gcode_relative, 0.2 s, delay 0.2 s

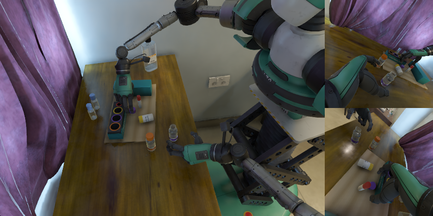R 532 -299 821, -1 0 -100, 27 96 -1, 70, tips 15 4 125, 24 89 125, 6 89 125, -10 40 66, -22 39 60. L 386 -38 832, 15 -89 -42, -98 -17 1, 84, tips 15 3 125, 24 -96 125, 6 -96 125, -10 -40 66, -21 -39 60. Base. Camera 548 428 1508, -15 -68 -72, -96 27 -6

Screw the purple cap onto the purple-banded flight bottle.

T1 G91 G1 X0.0 Y-1.1 Z-14.4 A0.0 B-0.1 C3.2 S56.9
T1 M100 (thumb) 0.1 2.6 0.0
T1 M100 (index) 0.0 -3.7 0.0
T1 M100 (middle) 0.0 -3.6 0.0
T2 G91 G1 X3.5 Y-20.7 Z-12.6 A0.0 B0.0 C0.0 S70.1
T2 M100 (thumb) 0.2 -3.0 0.1
T2 M100 (index) -0.1 3.8 0.0
T2 M100 (middle) 0.0 3.6 0.0
